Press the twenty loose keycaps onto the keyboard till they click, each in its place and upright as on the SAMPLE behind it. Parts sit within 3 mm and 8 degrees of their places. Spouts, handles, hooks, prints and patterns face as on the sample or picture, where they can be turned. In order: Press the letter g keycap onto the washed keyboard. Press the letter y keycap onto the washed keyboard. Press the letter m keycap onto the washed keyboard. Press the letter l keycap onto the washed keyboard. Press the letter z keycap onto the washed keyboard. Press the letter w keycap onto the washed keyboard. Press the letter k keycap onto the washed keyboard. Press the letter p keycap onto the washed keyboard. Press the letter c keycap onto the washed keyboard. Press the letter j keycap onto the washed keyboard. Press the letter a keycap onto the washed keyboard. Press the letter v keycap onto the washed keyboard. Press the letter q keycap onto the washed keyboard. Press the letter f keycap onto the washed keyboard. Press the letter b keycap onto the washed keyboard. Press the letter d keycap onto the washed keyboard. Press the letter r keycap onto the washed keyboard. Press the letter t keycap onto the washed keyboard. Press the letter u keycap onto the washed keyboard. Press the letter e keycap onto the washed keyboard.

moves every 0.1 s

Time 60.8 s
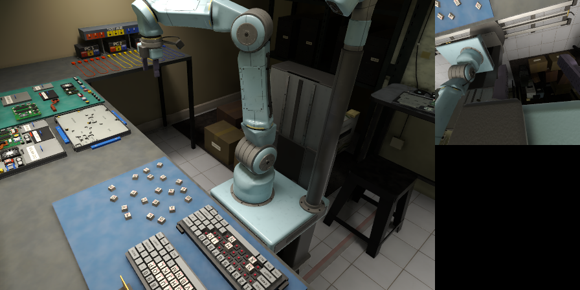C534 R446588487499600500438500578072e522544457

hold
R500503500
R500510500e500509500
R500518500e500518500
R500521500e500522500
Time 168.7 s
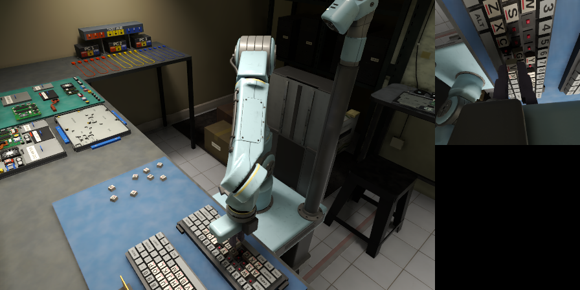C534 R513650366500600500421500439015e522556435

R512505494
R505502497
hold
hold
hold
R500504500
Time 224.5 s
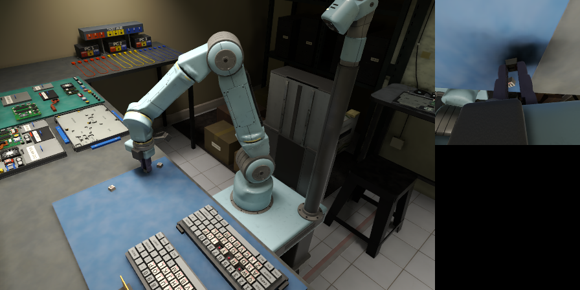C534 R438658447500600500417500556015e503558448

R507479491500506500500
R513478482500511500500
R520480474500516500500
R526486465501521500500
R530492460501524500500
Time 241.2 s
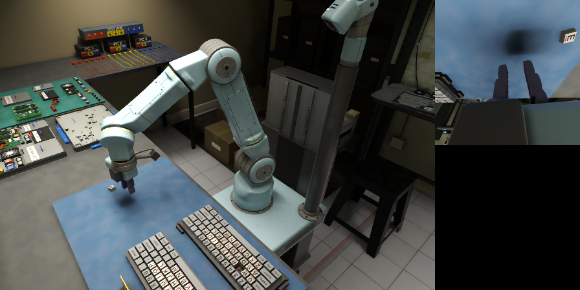C534 R430651413500600500423500564024e499560439

R457509529500497500500
R464511524500497500500
R472510519500498501500e477510506
R482507513500498501500
R490504508
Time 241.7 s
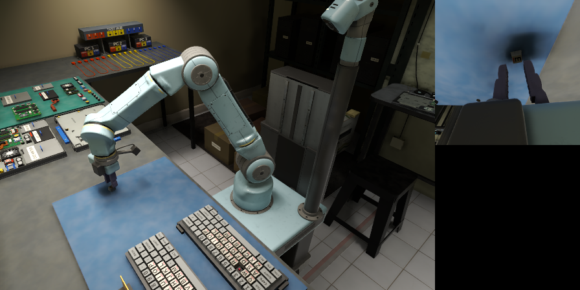C534 R415656424500600500420500561024e485566441

R495502503
hold
R500500500
hold
R500501500
R500505500
R500509499
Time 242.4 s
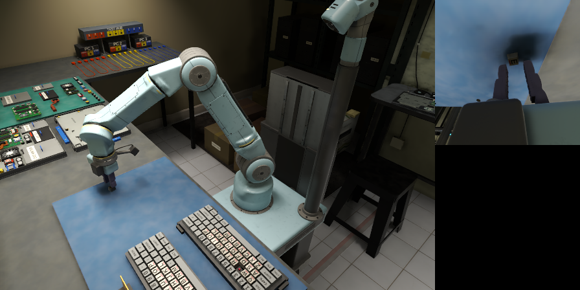C534 R414656425500600500421500561024e484567441

R500509499
R500507500
hold
R500501500
hold
R500500500500500500488
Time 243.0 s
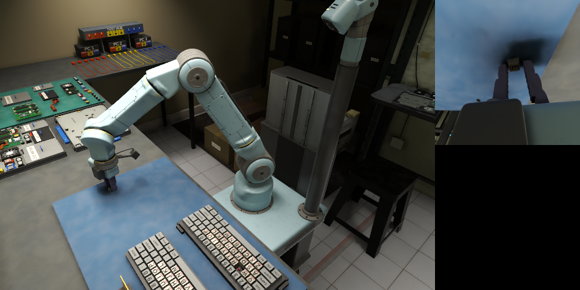C534 R414660425500600500421500561024e482568441

hold
hold
hold
hold
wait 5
R500499500
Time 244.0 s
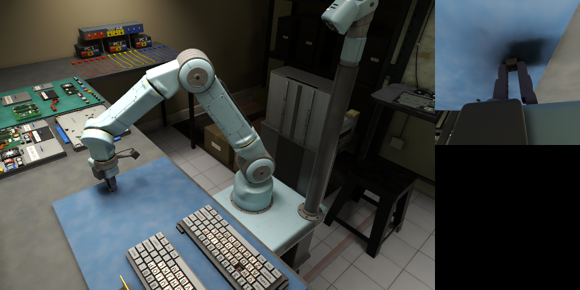C534 R414660425500600500421500561015e482568441

R500495500
R502488498500499500500
R506481495500498500500
R514478490500495500500
R522478484500491500500
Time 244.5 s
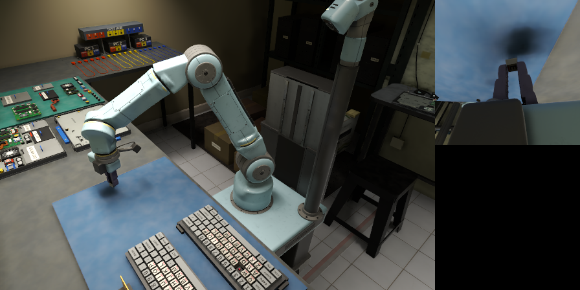C534 R418652422500600500417500556015e487565441

R531483478500488500500
R538489472500486500500
R541495470500484500500
R543498469500483500500
R543499469500484500500
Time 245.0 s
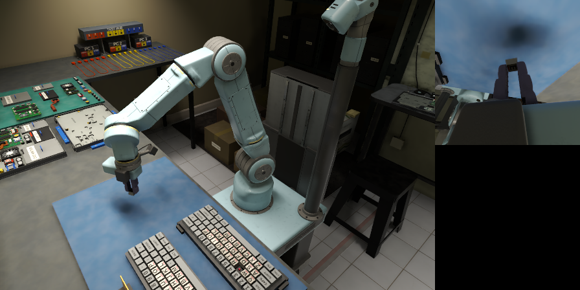C534 R439647406499600500405500531015e502559441

R543500468500484499500
R542500469500484499500
R543500469500483500500
R543500469500483500500
R542500469500484500500
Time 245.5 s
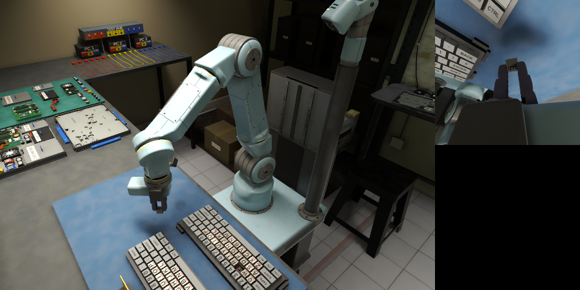C534 R463647389500600500400500500015e512557440

R542500469500484500500
R543500469500484500500
R542500469500484499500
R543500469500484499500
R541500469500484500500
